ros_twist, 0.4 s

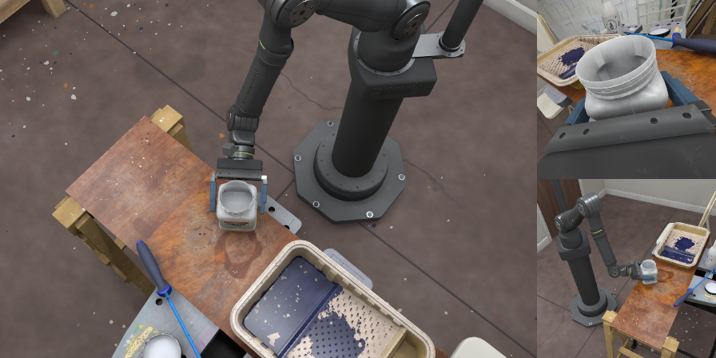R 455 422 72, 13 96 -26, 99 -13 0, 110. Camera 433 886 1350, -4 -39 -92, -100 9 1

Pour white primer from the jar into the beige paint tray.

twist: {linear: {x: -0.001, y: 0.000, z: 0.000}, angular: {x: 0.00, y: 0.00, z: 0.00}}
gripper: {position: 0.053}
